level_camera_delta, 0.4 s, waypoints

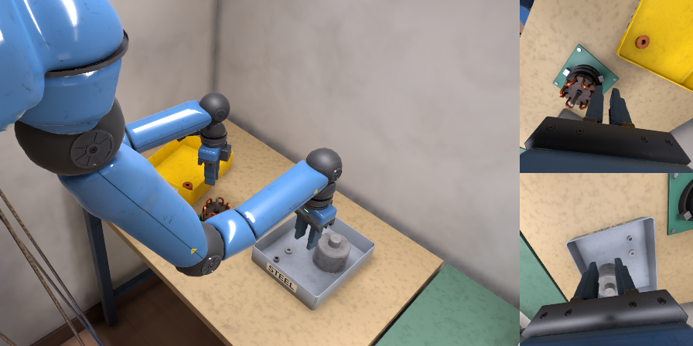R 192 794 744, 0 100 1, -65 0 76, 31. L -51 809 958, 0 100 0, 25 0 97, 16. Base. Camera 1810, 6 63 77, 99 -10 0

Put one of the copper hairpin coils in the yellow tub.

R500500501 L528519465500500501500 B500500500
